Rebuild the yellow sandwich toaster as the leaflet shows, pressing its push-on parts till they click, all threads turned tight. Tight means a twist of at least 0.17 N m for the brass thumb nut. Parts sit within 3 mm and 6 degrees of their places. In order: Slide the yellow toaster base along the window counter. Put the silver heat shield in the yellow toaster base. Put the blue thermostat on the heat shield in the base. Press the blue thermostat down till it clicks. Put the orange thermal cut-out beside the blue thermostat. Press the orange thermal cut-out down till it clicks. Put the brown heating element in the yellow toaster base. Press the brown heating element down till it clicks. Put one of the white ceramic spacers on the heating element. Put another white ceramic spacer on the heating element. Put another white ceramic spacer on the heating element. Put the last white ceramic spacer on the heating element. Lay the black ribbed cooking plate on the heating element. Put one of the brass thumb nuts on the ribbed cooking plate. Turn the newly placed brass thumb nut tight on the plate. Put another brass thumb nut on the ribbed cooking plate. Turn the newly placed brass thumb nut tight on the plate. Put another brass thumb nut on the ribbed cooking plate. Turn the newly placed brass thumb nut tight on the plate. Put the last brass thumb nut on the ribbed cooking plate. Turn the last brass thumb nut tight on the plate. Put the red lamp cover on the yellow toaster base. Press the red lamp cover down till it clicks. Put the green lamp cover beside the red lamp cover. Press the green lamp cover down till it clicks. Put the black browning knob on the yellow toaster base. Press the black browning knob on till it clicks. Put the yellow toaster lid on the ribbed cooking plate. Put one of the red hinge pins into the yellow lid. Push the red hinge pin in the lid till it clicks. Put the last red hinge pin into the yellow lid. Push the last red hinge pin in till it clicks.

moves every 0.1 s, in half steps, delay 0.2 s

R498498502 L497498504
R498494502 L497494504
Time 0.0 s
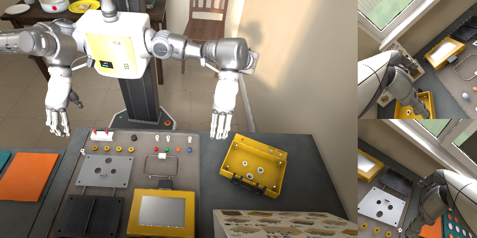C550 R412638365500600500485500401104t509490633i525612635m507613635r489613631e330594409 L532642367500600500515500599104t509510633i525388635m507387635r489387631e573643454

R499486504e502490498 L500484502e500486498
R499472504e502476498 L500472502e500472498
R499460504e502464498 L497460504e500462498
R497452504e502458498 L497450504e500454498
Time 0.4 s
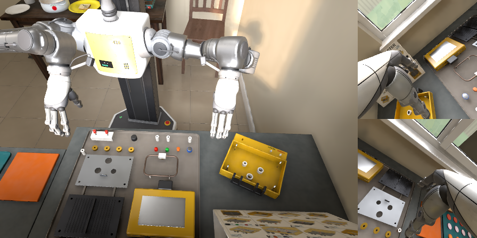C550 R412636365500600500485500401104t509490633i525612635m507613635r489613631e330593409 L532640367500600500515500599104t509510633i525388635m507387635r489387631e573642454

R498448502e502456498 L498446502e500450498
R498450502e502456498 L498448502e500450498
R498452502e502456498 L499450504e500452498
R498454502e502458498 L499454504e500456500
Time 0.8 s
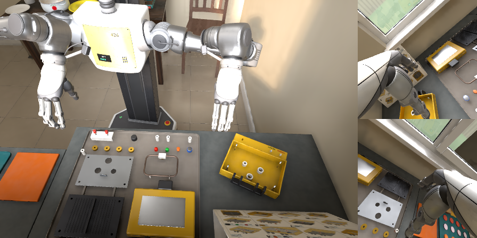C550 R412626365500600500485500401104t509490633i525612635m507613635r489613631e330583409 L532630367500600500515500599104t509510633i525388635m507387635r489387631e573632454

R497456504e502460498 L497456504e500458498
R497458504e502462498 L498456502e500458498
R498460502e502462498 L498458502e500458498
R498460502e502464498 L497460504e500460500
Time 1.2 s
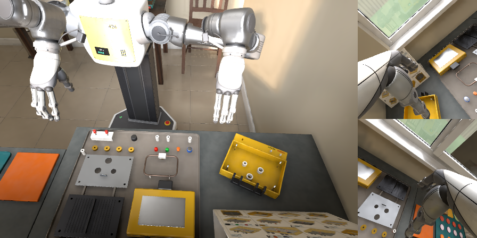C550 R412616365500600500485500401104t509490633i525612635m507613635r489613631e330574409 L532620367500600500515500599104t509510633i525388635m507387635r489387631e573622454

R499460504e502464498 L497460504e500462500
R499460504e503464496 L499460504e500462498
R497458504e503460496 L500458502e500458498
R498456502e502458498 L498454502e500454498
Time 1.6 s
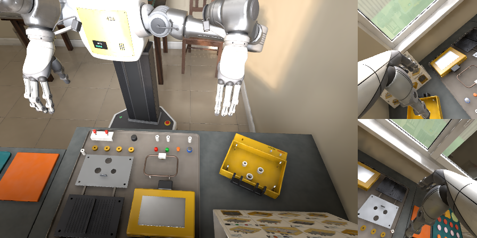C550 R412608365500600500485500401104t509490633i525612635m507613635r489613631e330565409 L532612367500600500515500599104t509510633i525388635m507387635r489387631e573614454

R498460502e502462498 L497458504e500460500
R497470504e501470496 L497470504e500470502
R497484504e501482496 L497484504
hold
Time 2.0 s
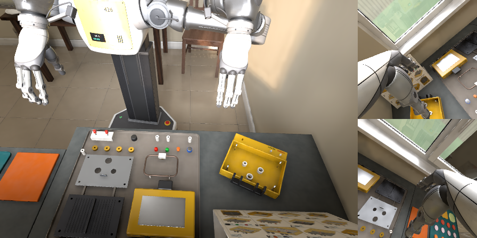C550 R412599365500600500485500401104t509490633i525612635m507613635r489613631e330556409 L532603367500600500515500599104t509510633i525388635m507387635r489387631e573605454

hold
hold
hold
hold
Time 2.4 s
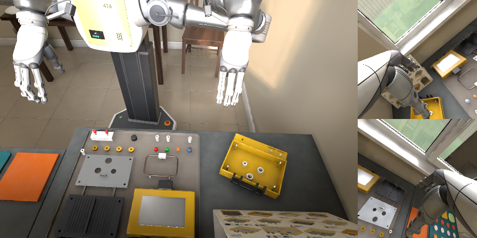C550 R412599365500600500485500401104t509490633i525612635m507613635r489613631e330554409 L532603367500600500515500599104t509510633i525388635m507387635r489387631e573603454

B501504497
B504515490
B508529481
R509500497 B511541473
B513548468
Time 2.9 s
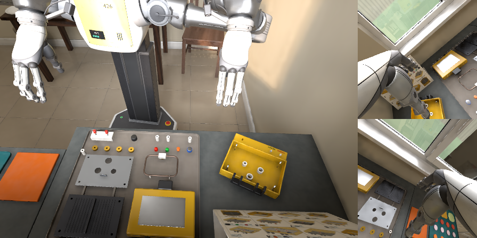C550 R411598365500600500484500401104t509490633i525612635m507613635r489613631e331554409 L532602366500600500516500599104t509510633i525388635m507387635r489387631e574603452

B513549468
B512544471
B509535476
B506522484
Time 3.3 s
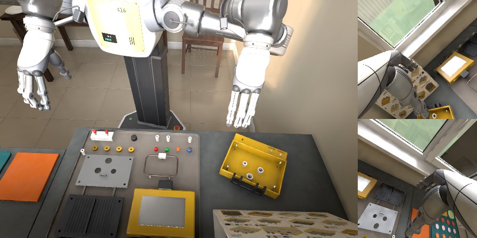C550 R419599357500600500475500403104t509490633i525612635m507613635r489613631e342554409 L539603347500600500525500597104t509510633i525388635m507387635r489387631e587603430

hold
hold
hold
L502498502
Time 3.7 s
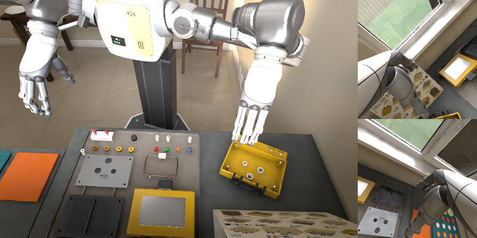C550 R421599353500600500471500404104t509490633i525612635m507613635r489613631e346554409 L540603337500600500529500596104t509510633i525388635m507387635r489387631e593603418

hold
hold
hold
hold
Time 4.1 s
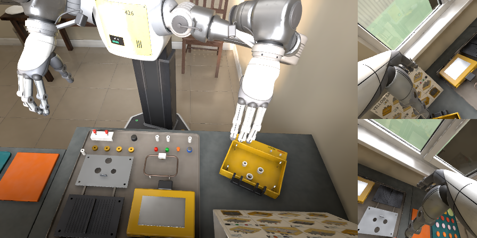C550 R421599354500600500471500404104t509490633i525612635m507613635r489613631e347554409 L540602338500600500529500596104t509510633i525388635m507387635r489387631e593603418

hold
hold
Lr499514501
Lr499542493
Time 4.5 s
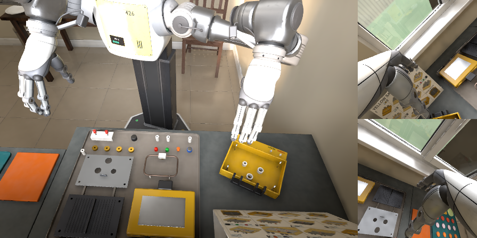C550 R421598354500600500471500404104t509490633i525612635m507613635r489613631e346554409 L540602338500600500529500596104t509510633i525388635m507387635r489387631e593603418

Li501500500r500565464
Lr501551445
L497498504r502525454
hold
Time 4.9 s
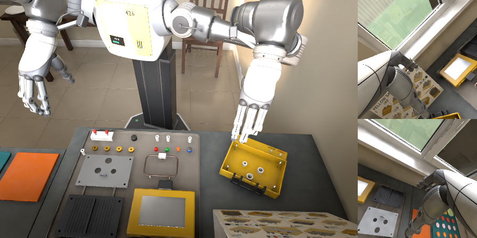C550 R421599354500600500471500404104t509490633i525612635m507613635r489613631e346554409 L540602338500600500529500596104t509510633i525388635m507387635r487433621e593603418

Lr501501493
Lt500497501i500501501m500501500r500499495
L501506508500506500500t501494501i500505501m500504500
L504518515500514500500t501491501i500508501m500508500
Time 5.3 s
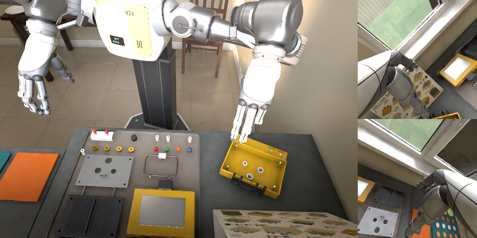C550 R421598354500600500471500404104t509490633i525612635m507613635r489613631e346554409 L540602338500600500529500596104t509510633i526388635m507387635r489458575e593603418

L507534521500522500500t502490500i500509500m500510500
L508546528500530500500t502491499m500511500
L509556532500534500500t501491500m500510500
L509558532500536500500t501491500i500503499m500510500
